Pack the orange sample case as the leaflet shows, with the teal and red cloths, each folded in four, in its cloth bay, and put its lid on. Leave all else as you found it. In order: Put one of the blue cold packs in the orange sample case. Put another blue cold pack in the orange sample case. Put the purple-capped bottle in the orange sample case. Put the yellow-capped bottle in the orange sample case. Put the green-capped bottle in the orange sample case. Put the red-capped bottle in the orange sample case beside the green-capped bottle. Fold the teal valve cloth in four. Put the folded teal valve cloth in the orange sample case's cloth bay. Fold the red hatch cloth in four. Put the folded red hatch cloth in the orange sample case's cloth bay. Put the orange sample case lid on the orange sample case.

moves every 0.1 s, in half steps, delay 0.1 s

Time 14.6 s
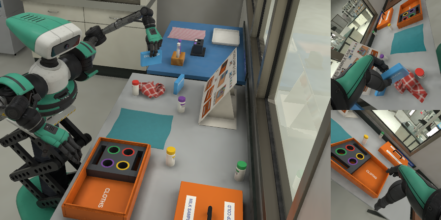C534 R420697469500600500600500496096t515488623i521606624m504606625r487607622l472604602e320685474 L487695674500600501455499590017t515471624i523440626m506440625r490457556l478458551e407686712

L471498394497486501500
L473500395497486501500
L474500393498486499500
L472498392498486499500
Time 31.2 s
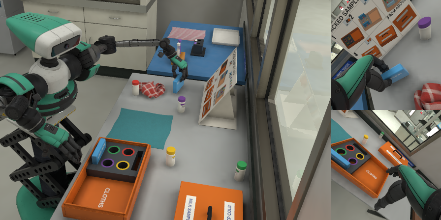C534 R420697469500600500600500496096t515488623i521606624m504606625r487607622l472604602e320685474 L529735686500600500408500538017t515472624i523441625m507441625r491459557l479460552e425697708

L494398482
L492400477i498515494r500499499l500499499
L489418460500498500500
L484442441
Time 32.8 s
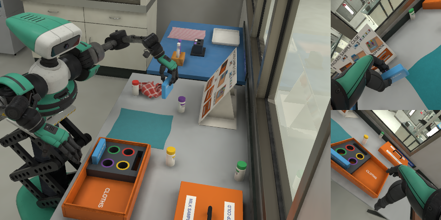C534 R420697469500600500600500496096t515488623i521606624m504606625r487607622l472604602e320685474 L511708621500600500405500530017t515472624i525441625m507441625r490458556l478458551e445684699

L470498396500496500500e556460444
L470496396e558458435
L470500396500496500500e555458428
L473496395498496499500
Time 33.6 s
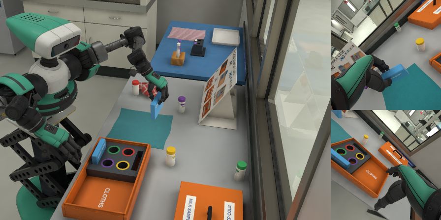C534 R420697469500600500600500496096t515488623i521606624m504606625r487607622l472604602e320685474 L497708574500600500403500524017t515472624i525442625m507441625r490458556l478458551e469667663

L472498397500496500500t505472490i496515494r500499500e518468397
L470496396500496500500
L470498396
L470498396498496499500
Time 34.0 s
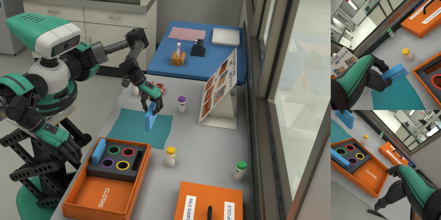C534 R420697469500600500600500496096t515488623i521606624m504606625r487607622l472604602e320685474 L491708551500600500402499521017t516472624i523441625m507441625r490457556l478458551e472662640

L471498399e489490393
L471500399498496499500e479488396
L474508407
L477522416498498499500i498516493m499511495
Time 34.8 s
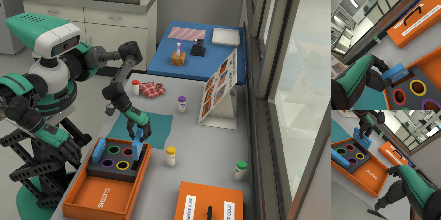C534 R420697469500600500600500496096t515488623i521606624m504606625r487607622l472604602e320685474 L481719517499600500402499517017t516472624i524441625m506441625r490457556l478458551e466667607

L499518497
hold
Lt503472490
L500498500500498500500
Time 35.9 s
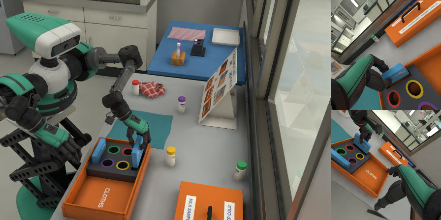C534 R420697469500600500600500496096t515488623i521606624m504606625r487607622l472604602e320685474 L481723517500600500401500517017t516472624i524441625m506441625r490457556l478458551e467668607

hold
hold
L500500500t502472490
L500504500501502503500
L500506500501502507500
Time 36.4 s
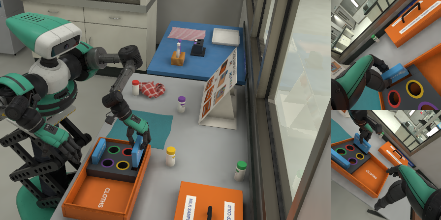C534 R420697469500600500600500496096t515488623i521606624m504606625r487607622l472604602e320685474 L481723517499600500401500517017t515472624i523441625m506441625r490457556l478458551e467668607

L503508499501500509500e499498502
L503508499500500506500e500500500
L500508500
L498510499501500503500
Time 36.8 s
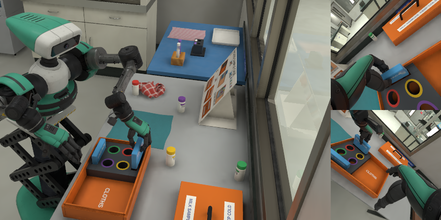C534 R420697469500600500600500496096t515488623i521606624m504606625r487607622l472604602e320685474 L481725516494600500402494518017t515472624i523441625m506441625r490457556l478458551e467669606

L500508500
L499508502
L499508502
L500510500
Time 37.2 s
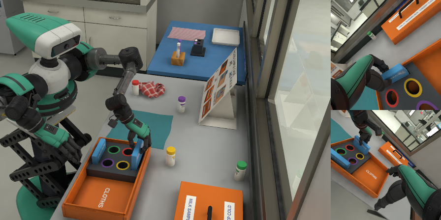C534 R420697469500600500600500496096t515488623i521606624m504606625r487607622l472604602e320685474 L481728516494600501402493517017t515472624i523441625m506441625r490457556l478458551e467670606

L500510500
L500508500
L500508500
L500508500
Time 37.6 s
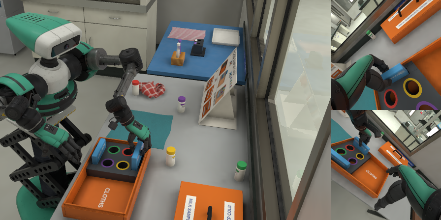C534 R420697469500600500600500496096t515488623i521606624m504606625r487607622l472604602e320685474 L481730516493600501402493517017t515472624i523441625m506441625r490457556l478458551e467672606

L499510502
L499510502
L500510500
L500508500
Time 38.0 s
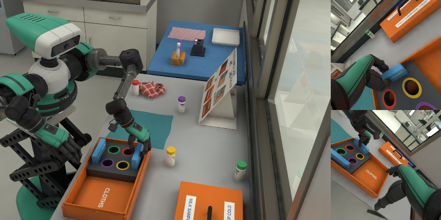C534 R420697469500600500600500496096t515488623i521606624m504606625r487607622l472604602e320685474 L481733516493600501402493517017t515472624i523441625m506441625r490457556l478458551e467673606

L499510502
L499508502
L500508500
L500504500
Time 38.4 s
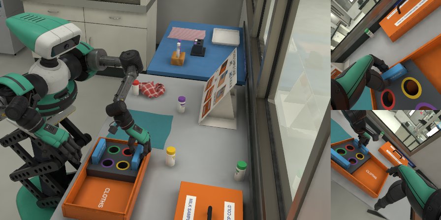C534 R420697469500600500600500496096t515488623i521606624m504606625r487607622l472604602e320685474 L481735516493600501402493517017t515472624i523441625m506441625r490457556l478458551e468674606

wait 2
L500498500t502479493i498513495m500508496
Lt501493499i499504499m500503499
Lt500501500i500499500m500499500
Lt500501500i500499500
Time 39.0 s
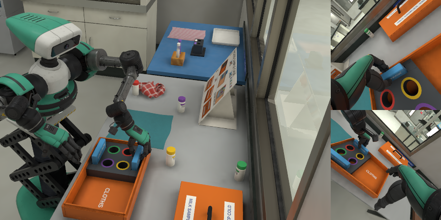C534 R420697469500600500600500496096t515488623i521606624m504606625r487607622l472604602e320685474 L481735516493600501402493517018t515474625i524441625m507440625r490457556l478458551e468674606

Lt500501500i500498500m500498500
Lt500501500i500498500m500497500
Lt500504500i500493500m500492500r500501501l500501501
Li500493500m500490500r500500503l500500503
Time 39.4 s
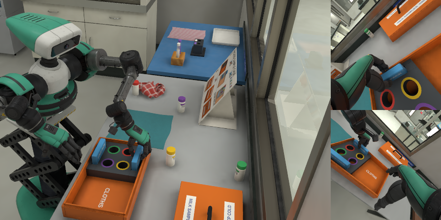C534 R420697469500600500600500496096t515488623i521606624m504606625r487607622l472604602e320685474 L481735516494600501402494517024t515476625i524437625m506437625r490457556l478458551e468674606

Lt500501500i500493500m500490500r500502506l500501504
Lt500498500r500501503l501502506
L502500501t500497500i500494501m500495501r500503504
L500488504i501494501r500502503l500500502
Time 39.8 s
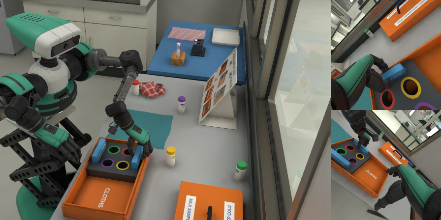C534 R420697469501600500600499496096t515488623i521606624m504606625r487607622l472604602e320685474 L481735516494600501402494517030t515477625i523434625m506430624r490459561l478460557e468674606

L495472511i501494501m500497502r500501503l500500502
L490444519i501499500m500501501r500500502e500464520
L486422527i500502500m500504500l501501502
L488418538500504500500r500499502
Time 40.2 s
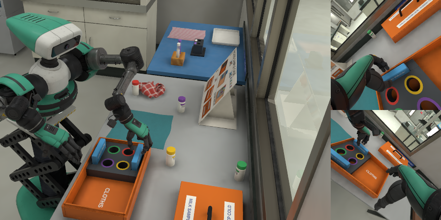C534 R420697469500600500600500496096t515488623i521606624m504606625r487607622l472604602e321685474 L480724520494600500402494517032t515475625i524429626m506429626r490460565l479460559e468668610

L499432549500506500500t500503500i500498500m500499500
L517460568501510498500t500509500i500492500m500492500
L533484581501514498500t500514500i500487500m500486500e521494594
L542502591500516500500t500513500i500488500m500487500e520506606
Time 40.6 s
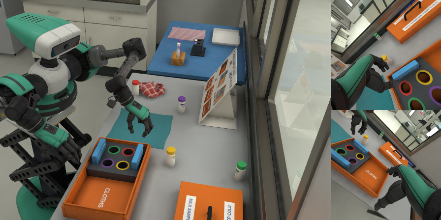C534 R420697469501600500600499496096t515488623i521606624m504606625r487607622l472604602e320685474 L481715531495600501403495523041t515481625i524425626m506425626r490460566l479461560e470664620

L546508598500518500500e513512612
L546514598501518498500e506520613
L546510596499518497500e496522611
L546510596499518497500e488526610
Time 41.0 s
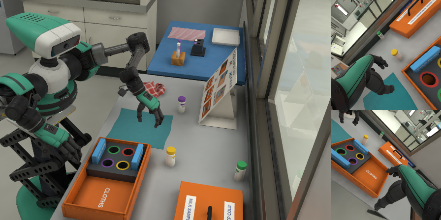C534 R420697469500600500600500496096t515488623i521606624m504606625r487607622l472604602e320685474 L491717551497600500407497536062t515491625i524415626m506415626r490460566l479461560e473667643

L546510598501518498500e479528606
L546512598501518498500e472530601
L546512596501518498500e465530594
L546512596499518497500
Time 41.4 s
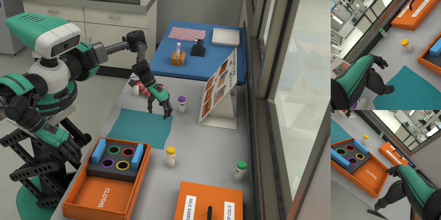C534 R420697469500600500600500496096t515488623i521606624m504606625r487607622l472604602e320685474 L503720575498600501413498550062t515492625i524415626m506415626r490460566l479461560e467674671

L546508596498518499500
L546512598500518500500
L547510598501518498500
L548510596499514497500
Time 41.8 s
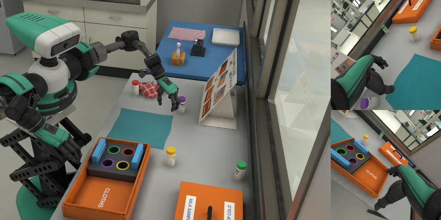C534 R420697469500600500600500496096t515488623i521606624m504606625r487607622l472604602e320685475 L513722595499600500421500561062t515492625i524415626m506415626r490460566l479461560e458681687

L546510596499510497500
L546508598
L546508596
L545508593
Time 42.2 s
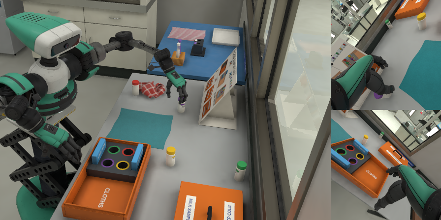C534 R420697469501600500600499496096t515488623i521606624m504606625r487607622l472604602e320685474 L522724613500600499424501564062t515492625i524415626m506415626r490460566l479461560e451684694

L540508584
L530506563
L520502541
L509500519
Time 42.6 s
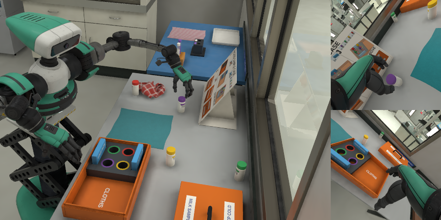C534 R420697469500600500600500496096t515488623i521606624m504606625r487607622l472604602e320685474 L530725630500600499424501565062t515492625i524415626m506415626r490460566l479461560e446686698

L504500506
L500500500
hold
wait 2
L501512498
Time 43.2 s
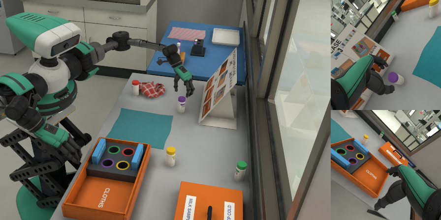C534 R420697469500600500600500496096t515488623i521606624m504606625r487607622l472604602e320685474 L530725631500600499423501564062t515492625i524415626m506415626r490460566l479461560e446686698

L499526497
L499540497
L501544498
L500540500
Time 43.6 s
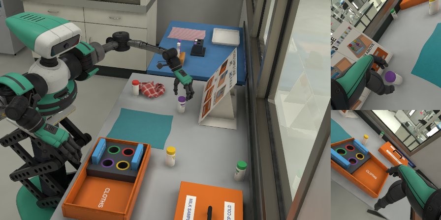C534 R420697469500600500600500496096t515488623i521606624m504606625r487607622l472604602e320685474 L530732630500600500423500564062t515492625i524415626m506415626r490460566l479461560e446687698

L498530499
L498514499
L500504500
hold
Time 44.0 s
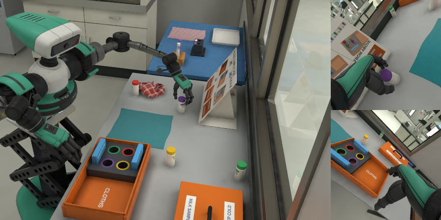C534 R420697469500600500600500496096t515488623i521606624m504606625r487607622l472604602e320685474 L530737630500600499423501564062t515492625i524415626m506415626r490460566l479461560e446688698

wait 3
Lt500495500i500505500m500505500
hold
Li500505500m500505500
Lt500496500i500505500m500506500
Lt500496500i500505500m500506500
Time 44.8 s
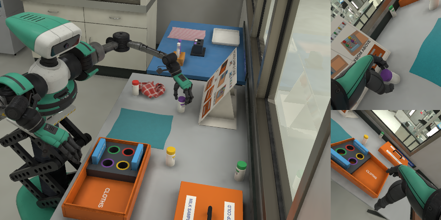C534 R420697469500600500600500496096t515488623i521606624m504606625r487607622l472604602e320685474 L530737630500600499423501564052t515487625i524421626m506420626r490460566l479461560e446688698

Lt500496500i500506500m500506500
Lt500496500i500506500m500506500
Lt500496500i500506500m500506500
Lt500496500i500506500m500506500
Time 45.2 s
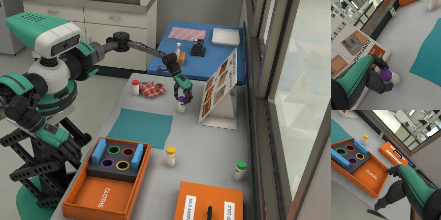C534 R420697469500600500600500496096t515488623i521606624m504606625r487607622l472604602e320685474 L530737630500600499423501564041t515483625i524427626m506427626r490460566l479461560e446688698

Lt500495500i500506500m500506500
Lt500495500i500506500m500503500
Lt500496499i499503499m500503499
Lt501487497i499506498m500506497r500500498l500500498
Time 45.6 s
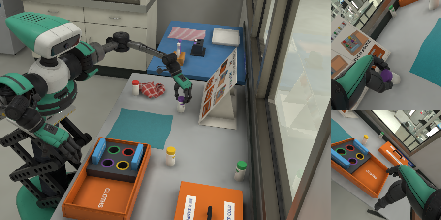C534 R420697469500600500600500496096t515488623i521606624m504606625r487607622l472604602e320685474 L530737630500600499423501564033t515480625i524433626m506432626r490460566l479461560e446688698

Lt502479495i498509497m500510496r500500497l500500497
Lt502477494i498510497m500510496
Lt502477494i498511497m499511496r500500497l501500497
Li499512497r500500497
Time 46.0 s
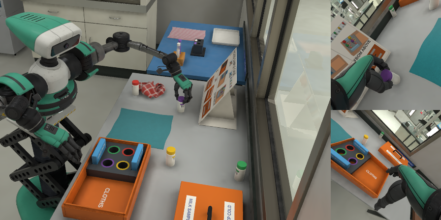C534 R420697469500600500600500496096t515488623i521606624m504606625r487607622l472604602e320685474 L530737630500600499423501564031t515478624i524433625m507433625r490460563l479461557e446688698

Lt501478494l501499498
Lr500500497l500500498
L498490499
L497476497r499500497l500500498
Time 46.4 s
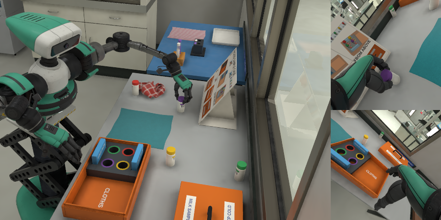C534 R420697469500600500600500496096t515488623i521606624m504606625r487607622l472604602e320685474 L530737630500600499423501564030t515478624i524434626m506433625r491460560l479460554e446688698

L494452493
L491426490
L491406485r500499499l500499499
L488402482500502500500
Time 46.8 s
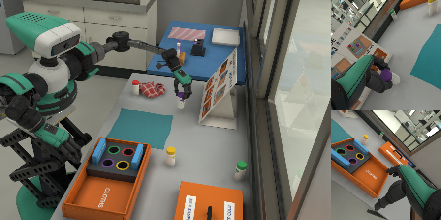C534 R420697469500600500600500496096t515488623i521606624m504606625r487607622l472604602e320685474 L529727629501600499423501564030t515478624i524434626m506433625r490460558l479460553e446687698

L479412472500506500500
L469434456502510501500r500499499l500499499
L457460436502516501500
L447482419499520502500
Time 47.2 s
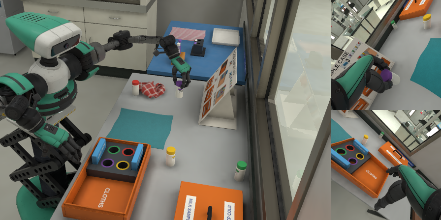C534 R420697469500600500600500496096t515488623i521606624m504606625r487607622l472604602e320684474 L524709621501600500427501568030t515478624i524434626m506433625r490459557l478459552e450684695

L442496412499522502500r500499499
L440500411500524500500e523490482
L440500411500526500500e525484478
L440498411500524500500
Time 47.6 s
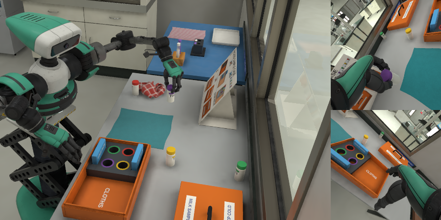C534 R420697469500600500600500496096t515488623i521606624m504606625r487607622l472604602e320685474 L513708605500600500438500578030t515478624i524434626m506433625r490458556l478458551e453682692

L441498410499524502500
L439500409497524501500
L438500411498524499500
L440500411500524500500e535482448
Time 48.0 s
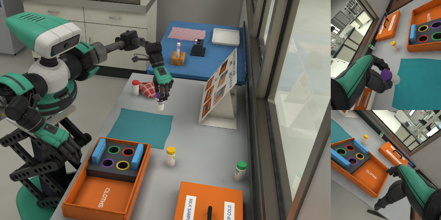C534 R420697469500600500600500496096t515488623i521606624m504606625r487607622l472604602e320685474 L498708583500600499455500589030t515478624i524434626m506433625r490458556l478458551e462679682

L440498411500524500500e534482445
L440498411498524499500e533484438
L441498410497524501500e532488435
L441498410499524502500e529482426
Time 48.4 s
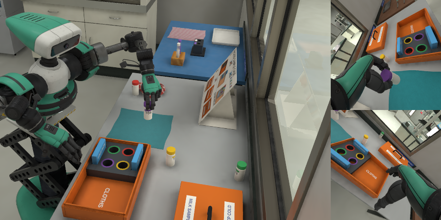C534 R420697469500600500600500496096t515488623i521606624m504606625r487607622l472604602e320684474 L485707564500600499472501596030t515478624i524434626m506433625r490458556l478458551e469675668

L440502411500524500500
L438498411498524499500
L440500411498524499500
L440498411498524499500e513492414
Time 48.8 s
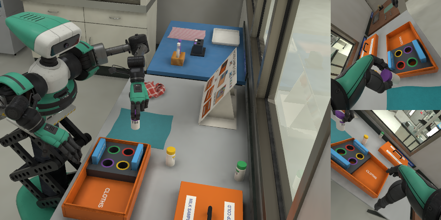C534 R420697469500600500600500496096t515488623i521606624m504606625r487607622l472604602e320684475 L472708545500600499489500599030t515478624i524434626m506433625r490458556l478458551e474673650

L440498411498524499500e505486411
L440498411500524500500
L443504415500522500500
L447514421497520501500
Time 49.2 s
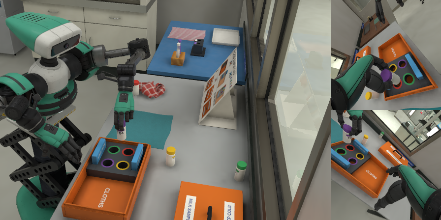C534 R420697469500600500600500496096t515488623i521606624m504606625r487607622l472604602e320684474 L459708526500600500507500600030t515478624i524434626m506433625r490458556l478458551e474671630

L456532434497516501500
L468554452498510499500e494518454
L479560472e498518475
L490548487e500518489
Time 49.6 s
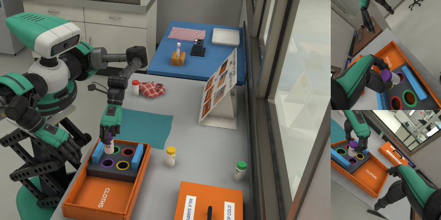C534 R420697469500600500600500496096t515488623i521606624m504606625r487607622l472604602e320685474 L450716513499600500518500598030t515478624i524434626m506433625r490458556l478458551e473675619

L498530495e502514496
L499512497e500504500
hold
Lt503478494i498512496m500511496r499499500
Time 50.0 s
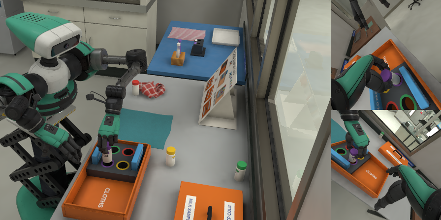C534 R420697469500600500600500496096t515488623i521606624m504606625r487607622l472604602e320685474 L450722511499600499517501598030t515478624i524434626m506433625r490458556l478458551e473677618

hold
hold
hold
L500502500
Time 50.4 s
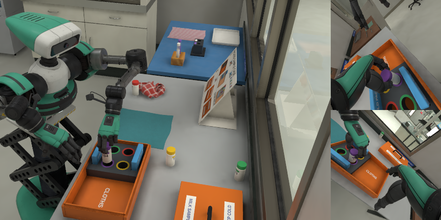C534 R420697469500600500600500496096t515488623i521606624m504606625r487607622l472604602e320684475 L450722511499600499517501598030t516478624i524434625m506433625r489457556l478458551e473677618

L501504498
L501508498498502499500
L501510498
L501510498497500501500
